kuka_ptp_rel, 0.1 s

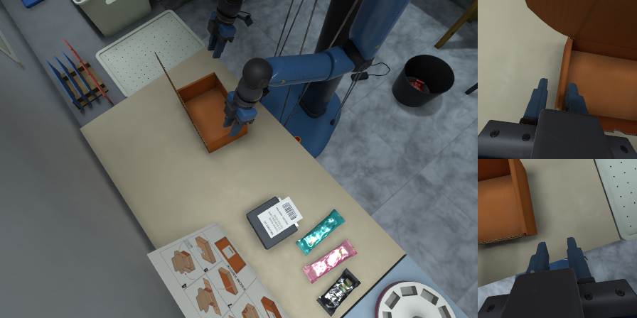R joints -25 -21 129 -13 -84 24, 374 -134 879, 44 -2 -90, -1 -100 2, 30. L joints -8 -8 118 -5 -85 6, 475 173 884, 44 2 -90, -2 -100 -4, 30. Torso joints 710. Base. Camera 596 516 1617, -12 -31 -94, -87 49 -5

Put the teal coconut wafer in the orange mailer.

R: PTP_REL {A1 0.78, A2 -0.06, A3 -0.10, A4 0.46, A5 0.32, A6 -0.64}
L: PTP_REL {A1 -0.51, A2 0.20, A3 -0.16, A4 -0.36, A5 -0.15, A6 0.41}
SET_base({forward -3.0, left 18.3, turn_left -0.21})
